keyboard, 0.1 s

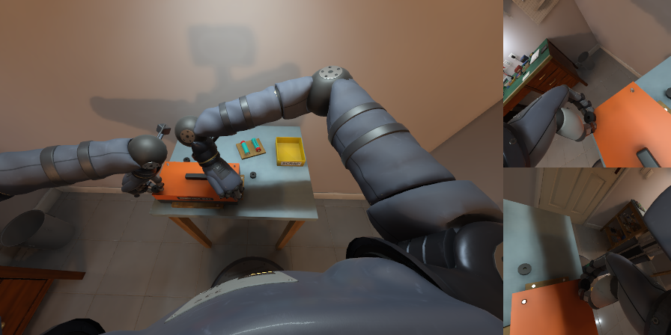R -64 477 247, -5 100 5, 74 7 -67, 16, tips 15 31 124, 24 62 125, 5 62 125, -10 43 56, -22 41 51. L -309 476 254, 7 100 -1, 99 -7 -8, 17, tips 16 -29 124, 24 -61 126, 7 -62 125, -10 -43 56, -22 -42 51. Base. Head -14 55. Camera 563, 0 82 57, 100 0 0

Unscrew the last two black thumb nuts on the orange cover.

R> f1 e1 x13 thumb 0 -10 2 index 1 6 1 middle 0 5 1 L> e1 x13 thumb -1 8 1 index 1 -4 0 middle 0 -3 1
